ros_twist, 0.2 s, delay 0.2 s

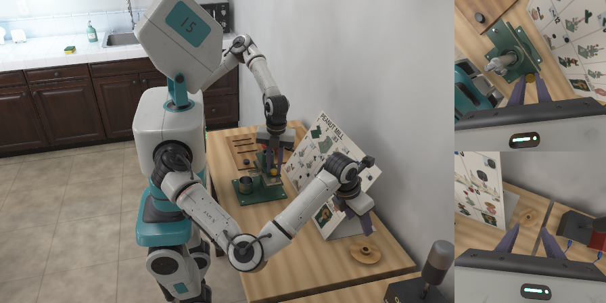R 572 -333 181, 39 16 -91, 36 -93 0, 60. L 386 -10 148, 0 1 -100, 95 -32 0, 25. Base. Camera 171 -1033 924, 4 83 -56, 100 -7 -3

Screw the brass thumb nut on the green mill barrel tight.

right_twist: {linear: {x: 0.000, y: 0.000, z: 0.000}, angular: {x: 0.00, y: 0.00, z: 0.00}}
right_gripper: {position: 0.060}
left_twist: {linear: {x: -0.001, y: -0.002, z: -0.001}, angular: {x: 0.01, y: 0.01, z: -1.85}}
left_gripper: {position: 0.000}
cmd_vel: {linear: {x: 0.000, y: 0.000}, angular: {z: 0.00}}
